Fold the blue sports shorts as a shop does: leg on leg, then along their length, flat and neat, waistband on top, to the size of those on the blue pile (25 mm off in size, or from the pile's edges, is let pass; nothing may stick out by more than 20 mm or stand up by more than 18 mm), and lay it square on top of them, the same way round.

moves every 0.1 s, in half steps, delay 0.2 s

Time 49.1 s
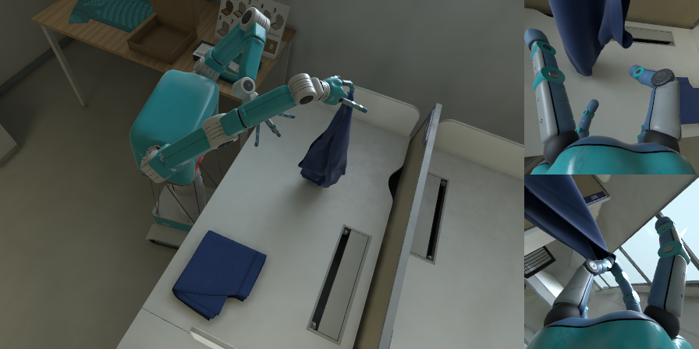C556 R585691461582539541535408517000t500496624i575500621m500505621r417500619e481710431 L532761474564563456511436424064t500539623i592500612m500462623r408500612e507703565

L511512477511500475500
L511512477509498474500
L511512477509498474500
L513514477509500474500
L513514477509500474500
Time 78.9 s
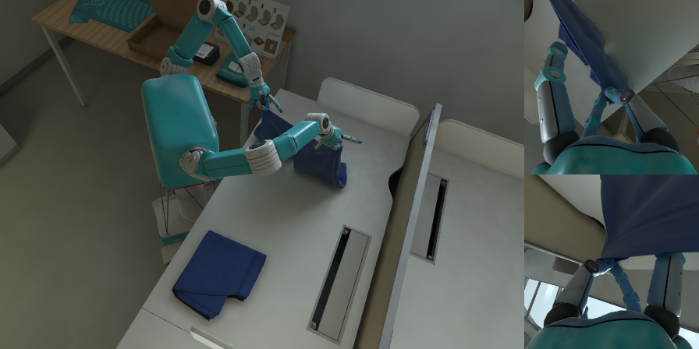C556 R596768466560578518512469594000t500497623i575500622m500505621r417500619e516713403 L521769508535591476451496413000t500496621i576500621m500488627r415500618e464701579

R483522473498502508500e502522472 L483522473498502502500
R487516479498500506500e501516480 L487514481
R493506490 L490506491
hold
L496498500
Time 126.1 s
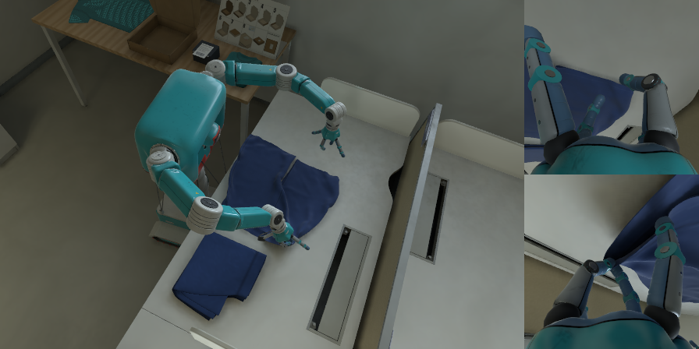C556 R552830388544589489546488588000t500498623i575500622m500505621r417500619e472741372 L599814504507600495576498565034t500524623i595500610m500476623r406500610e545762559

R500496504 L498498504 B500500499
R502496504 L498498504500498500500 B500500497
R502496504 L498498504 B500500495
R502498504498498500500 L498496506 B500500492
R504496506 L498496508 B500500490
R506496508500498500500 L497496512500498500500 B500499489
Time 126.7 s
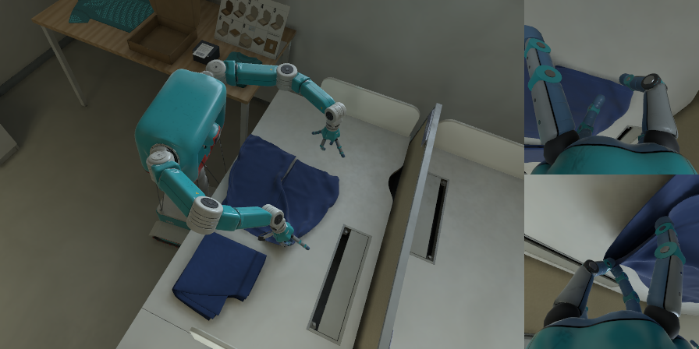C556 R551830388544589489547488588000t500498623i575500622m500505621r417500619e472741373 L599815503507600495576498565034t500524623i595500610m500476623r406500611e546761559

R509498511500496500500 L497496518500496500500 B500499487
R513498515500496500500 L497496522500496500500 B500498486
R517496517500496500500 L497498524500496500500 B500498485
R519496519500494500500 L498498530500494500500 B500497484
R521498521500494500500 L498498534500494500500 B499496482
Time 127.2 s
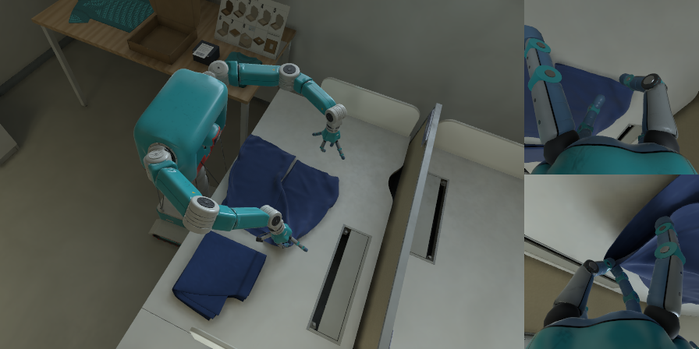C556 R550830386544589488548488587000t500498623i575500622m500505621r417500619e469742374 L599815501507600495577498564034t500524623i595500610m500476623r406500611e549761559

R523498523500494500500 L498496536500494500500 B499496482
R523496525500494500500 L496496538500492500500 B500495479
R525496525500492498500 L496498536500492500500 B500494479
R528496528500492498500 L498498540500492500500 B500493479
R530496532500492500500 L497496548500492500500 B500492478
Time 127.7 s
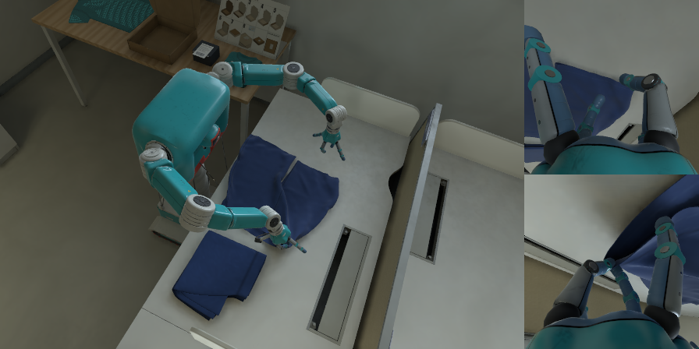C556 R548830385544589488549488586000t500498623i575500622m500505621r417500619e465744376 L599815499507600495577498563034t500524623i595500610m500476623r406500611e554761561

R532496532500492500500 L497496548500492500500 B499491478
R532498534500492500500 L497498548500492500500 B499490477
R530496534500490500500 L495496548500492500500 B500489474
R530496530500490500500e529504524 L495496546500492500500 B500488475
R534498532500492500500e529508524 L497498550500490500500 B500487477
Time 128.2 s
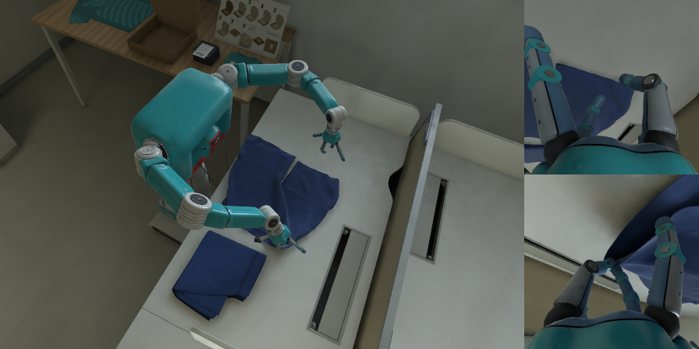C556 R548830385543589488550488586000t500498623i575500622m500505621r417500619e462747379 L599815499507600495578498562034t500524623i595500610m500476623r406500611e559760564

R536494538498490498500e529514522 L497498556500490500500 B500486476
R534498536500490498500e531516522 L497496554500490500500 B501485477
R534496534500490500500 L497496550500490500500 B501484476
R534496532500492500500 L497498548500490500500 B501482478
R532496536500492500500 L495498552500490500500 B501482477
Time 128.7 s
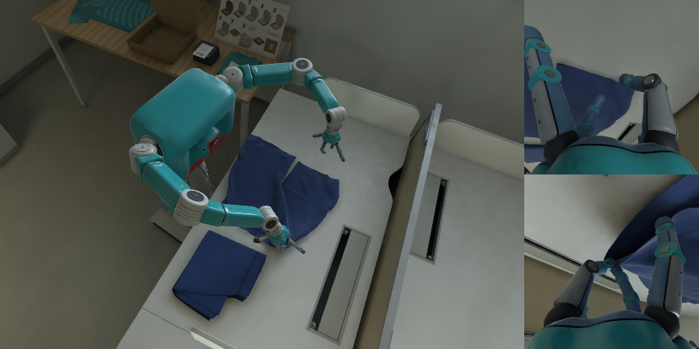C556 R547830385544589487550488586000t500498623i575500622m500505621r417500619e460749383 L599814498507600495578498563034t500524623i595500610m500476623r406500611e563759566

R530496532500492498500 L495496548500492500500 B502481478
R528498532500492500500 L497498546500492500500 B502480478
R528498530500492500500 L498498544500492500500 B502479481
R528496532498490500500 L495496546500492500500 B503478480
R524496527498492498500 L494496540500494500500 B504477480
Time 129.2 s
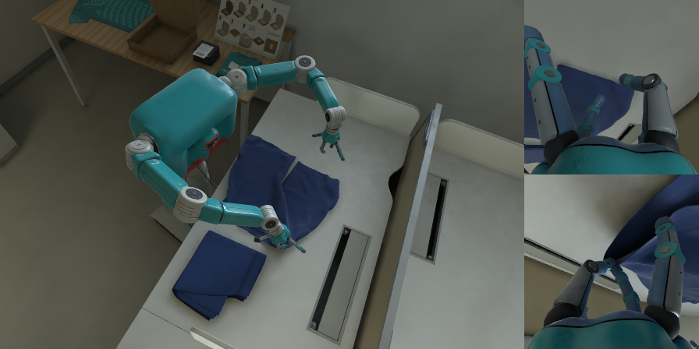C556 R548830386543589488549488586000t500498623i575500622m500505621r417500619e458753388 L599815500507600495577497564034t500524623i595500610m500476623r406500611e566758569

R525498523500494498500 L496498536500494502500 B504476484
R527496526500494500500 L498498540500492502500 B504476487
R522494529500494500500 L498496540500492500500 B504475488
R519496523500494500500 L496496532500494500500 B504474489
R517498519500494500500 L496498528500496500500 B504474491
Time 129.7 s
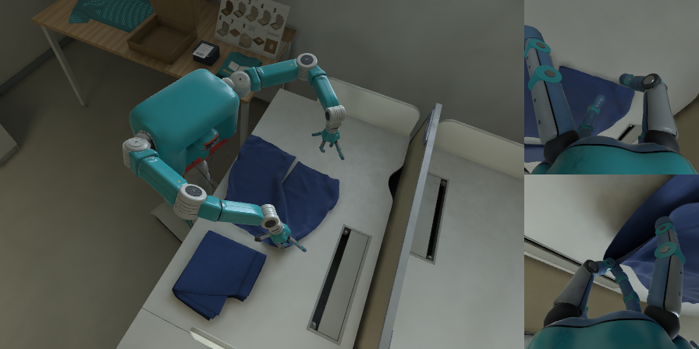C556 R549830387544589488548488587000t500498623i575500622m500505621r417500619e457757393 L598815502507600495577498564034t500524623i595500610m500476623r406500611e568755572

R513498517500496500500 L497498524500496500500 B504473493
R511496515500496500500 L497496522500496500500 B504473495
R509496511 L497496518500496500500 B504473496
R508498508500498500500 L497498512
R506496506 L499498510
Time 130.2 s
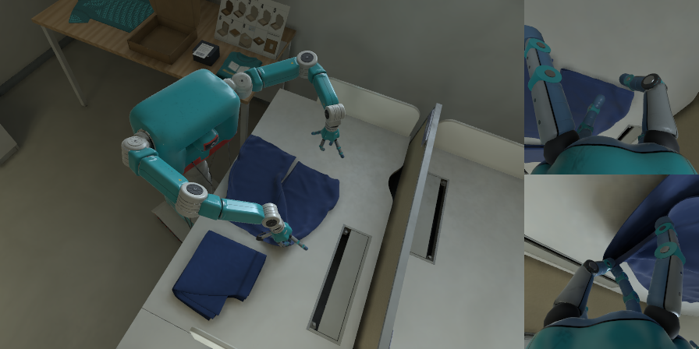C556 R550830388544589489547488587000t500498623i575500622m500505621r417500619e458759396 L598814504507600495576498565034t500524623i595500610m500476623r406500611e568754573

R504496506500498498500 L500496508500498500500
L500498506
R500498502
hold
hold
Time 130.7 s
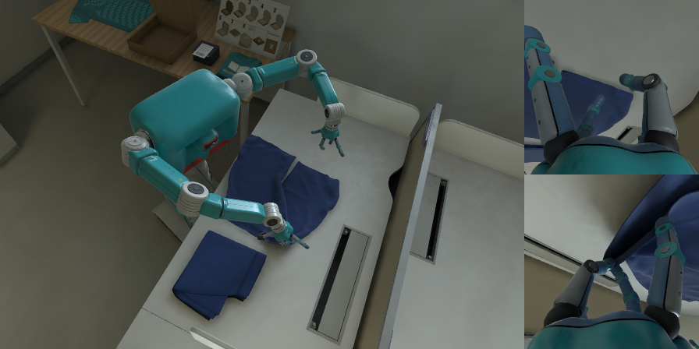C556 R551830389544589489546488588000t500498623i575500622m500505621r417500619e459760397 L598815505507600495575498566034t500524623i595500610m500476623r406500611e568754575

B500500500
hold
hold
R506498506500498500500 L502498508500498500500
R508500506
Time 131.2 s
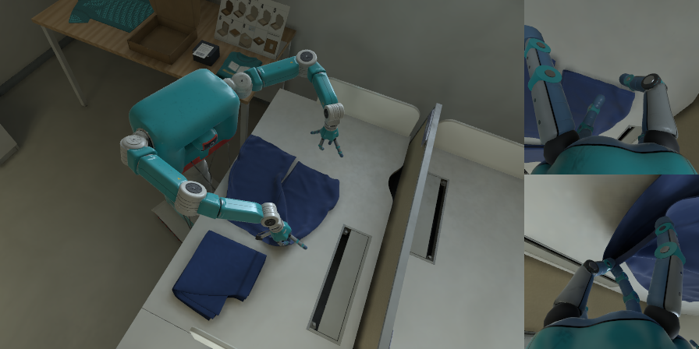C556 R550830389544589489547488587000t500498623i575500622m500505621r417500619e457760397 L597814505507600495576498565034t500524623i595500610m500476623r406500611e568754574

R500494506 L500500500
R494494500 L507504484
R496498494 L518514471502502502500
R498498496 L522518467
R496496500500502500500 L524520463502500502500
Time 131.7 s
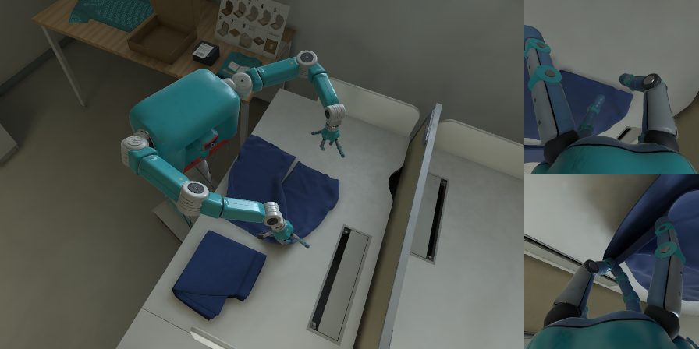C556 R552830390544589489546488588000t500498623i575500622m500505621r417500619e459760397 L600816504506600495575498566034t500524623i595500610m500476623r406500611e568755574

L526522459502500502500
L528524458502502502500
R498498500 L528524458502502502500
L528524460502500502500
L526524461502500502500
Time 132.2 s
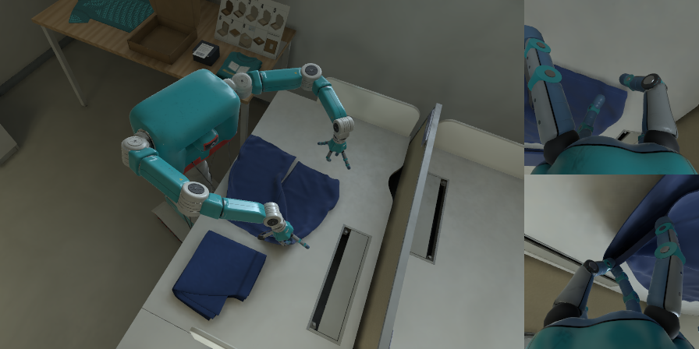C556 R551830389544589489546488588000t500498623i575500622m500505621r417500619e459760397 L608824492503600498576499565034t500524623i595500610m500476623r406500611e573762557

L526522463502500502500
L524518467502500502500
L518514473
L511510481500502500500
L506504492
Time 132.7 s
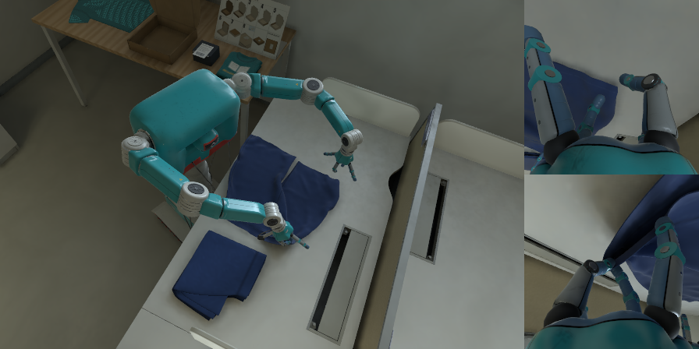C556 R551830389544589489546488588000t500498623i575500622m500505621r417500619e459759397 L615830482500600500576500565034t500524623i595500610m500476623r406500611e574768541

L502498498500500500500
hold
hold
L494498502500496500500
L490500499500492500500
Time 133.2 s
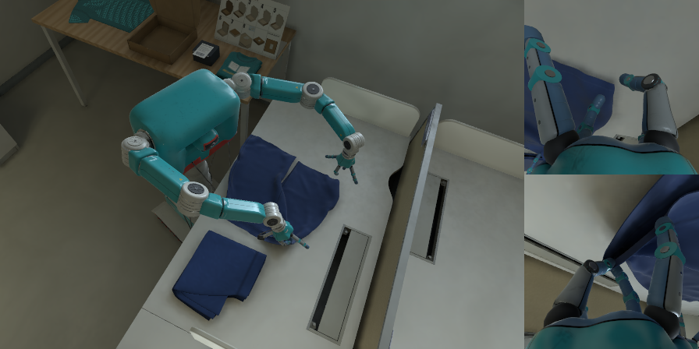C556 R551830389544589489546488588000t500498623i575500622m500505621r417500619e459759397 L616831481500600500576500565034t500524623i595500610m500476623r406500611e574769539

L488502497500488500500
L484504495500486500500
L482506495500484500500
L482508495500482500500
L484510495500480500500
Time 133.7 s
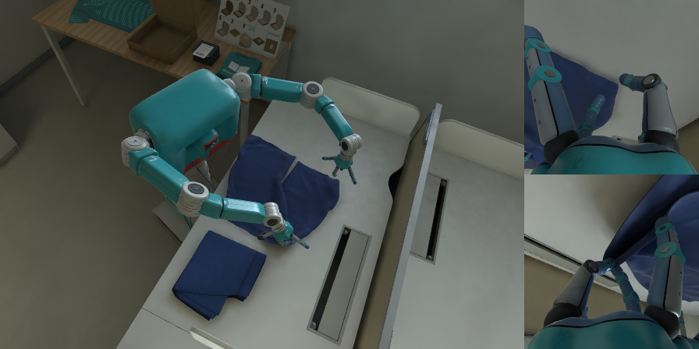C556 R551830389544589489546488588000t500498623i575500622m500505621r417500619e459759397 L613832480500600500569500572034t500524623i595500610m500476623r406500611e574769540

L486512495500480500500
L486514497500480500500
L488516497500482500500
L490516499500486500500
R500498502 L492514500500492500500
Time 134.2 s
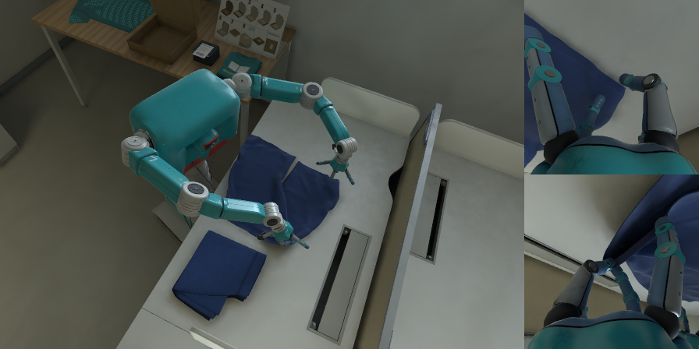C556 R551830389544589489546488588000t500498623i575500622m500505621r417500619e459759397 L609837478500600500553500585034t500524623i595500610m500476623r406500611e574771540

L496512500500494500500
L498508500
hold
L498498502
hold
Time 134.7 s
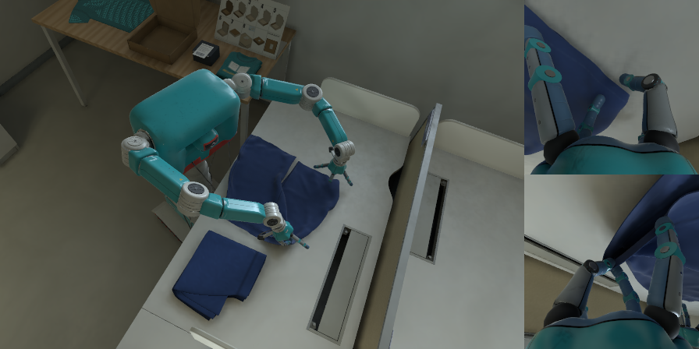C556 R551830389544589489546488588000t500498623i575500622m500505621r417500619e459760397 L608841478500600500549500587034t500524623i595500610m500476623r406500611e574772540

hold
hold
L500500500
L500504500
L500506502
